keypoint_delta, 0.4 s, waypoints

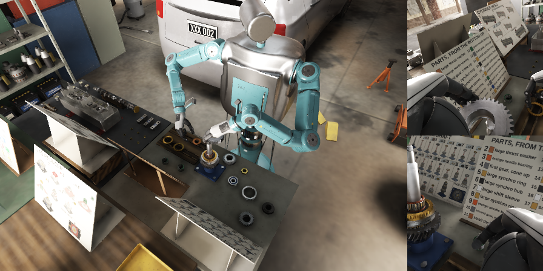R -118 974 891, 47 85 -24, -47 0 -88, 32, tips 15 14 124, 15 79 125, 6 43 74. L 18 816 746, -18 89 42, 91 0 41, 81, tips 15 0 125, 24 -97 127, 6 -95 125. Base. Camera 1105, -3 74 68, 100 4 0

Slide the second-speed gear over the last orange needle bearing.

R500500500503500504498500496t500500500i500500500m500501500 L473506509485501495514501504t502459496i499517502m500524497 B500500500
